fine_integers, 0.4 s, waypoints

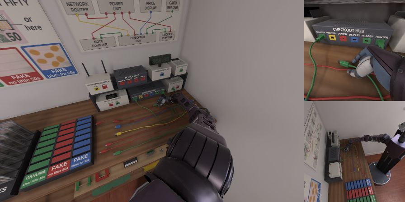R 412 -553 12, 39 51 -77, 79 -61 0, 12, tips 13 22 104, 13 57 105, 6 36 62, -8 33 55, -18 33 50. Base. Head -52 45. Camera 100 -68 622, 44 -56 -71, -79 -61 0
41196,-55339,1186,-24182,-11937,-8779,1216,1288,2171,10415,1314,5678,10537,563,3615,6192,-841,3349,5523,-1806,3264,4975,0,0,0,-9084,7844

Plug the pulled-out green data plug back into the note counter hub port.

42084,-54174,1194,-24171,-12004,-8781,1281,1301,2121,10415,1307,5730,10538,553,3647,6197,-831,3377,5444,-1762,3261,4970,1,-7,0,-9062,7845
